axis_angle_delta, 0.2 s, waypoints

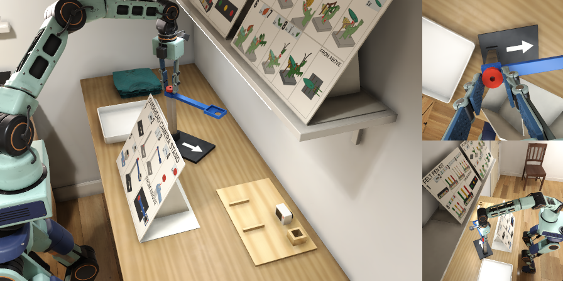R 550 357 1012, 0 0 -100, 68 -74 0, 32. Base. Camera 225 -1049 1788, 27 77 -58, 95 -32 0

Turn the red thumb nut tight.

position: 0.0 0.0 0.2; rotation: -0.04 0.06 1.00 0.4; gripper: 4.4
base: 0.0 0.0 0.0
